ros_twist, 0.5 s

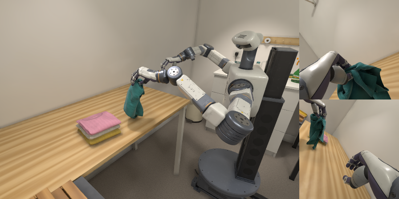R 548 14 987, 37 31 -88, 67 57 48, 27, tips 15 26 124, 21 67 125, 4 68 126, -12 68 122, -27 70 109. L 590 411 1026, 70 2 -71, -71 -2 -71, 3, tips 15 -36 125, 21 -55 127, 3 -53 126, -12 -47 121, -28 -49 109. Base. Camera 207 1147 1315, 34 -84 -42, -92 -38 1

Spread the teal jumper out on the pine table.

right_twist: {linear: {x: 0.000, y: 0.000, z: 0.000}, angular: {x: 0.00, y: 0.00, z: 0.00}}
right_gripper: {position: 0.026}
right_thumb: {thumb_x: 0.000, thumb_y: 0.000, thumb_z: 0.000}
right_index: {index_x: 0.000, index_y: 0.000, index_z: 0.000}
right_middle: {middle_x: 0.000, middle_y: 0.000, middle_z: 0.000}
right_ring: {ring_x: 0.000, ring_y: 0.000, ring_z: 0.000}
right_little: {little_x: 0.000, little_y: 0.000, little_z: 0.000}
left_twist: {linear: {x: 0.045, y: 0.050, z: 0.039}, angular: {x: 0.01, y: 0.00, z: 0.46}}
left_gripper: {position: 0.000}
left_thumb: {thumb_x: 0.000, thumb_y: 0.000, thumb_z: 0.000}
left_index: {index_x: 0.000, index_y: 0.000, index_z: 0.000}
left_middle: {middle_x: 0.000, middle_y: 0.000, middle_z: 0.000}
left_ring: {ring_x: 0.000, ring_y: 0.000, ring_z: 0.000}
left_little: {little_x: 0.000, little_y: 0.000, little_z: 0.000}
cmd_vel: {linear: {x: 0.000, y: 0.000}, angular: {z: 0.000}}
